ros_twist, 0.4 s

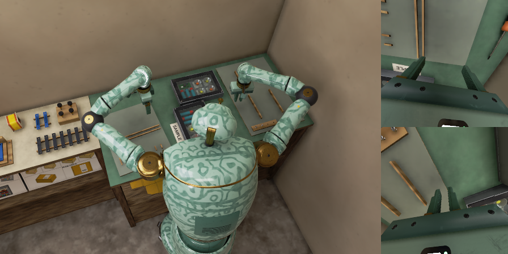R 531 -240 880, 1 1 -100, 1 100 1, 17. L 524 241 916, 0 0 -100, 98 21 0, 90. Base. Camera -387 210 2138, 52 -12 -85, -14 -99 5

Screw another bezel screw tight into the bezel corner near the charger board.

right_twist: {linear: {x: -0.219, y: -0.165, z: -0.012}, angular: {x: -0.01, y: 0.01, z: 0.32}}
right_gripper: {position: 0.017}
left_twist: {linear: {x: 0.000, y: 0.000, z: 0.000}, angular: {x: 0.00, y: 0.00, z: 0.00}}
left_gripper: {position: 0.090}
cmd_vel: {linear: {x: 0.000, y: 0.000}, angular: {z: 0.000}}
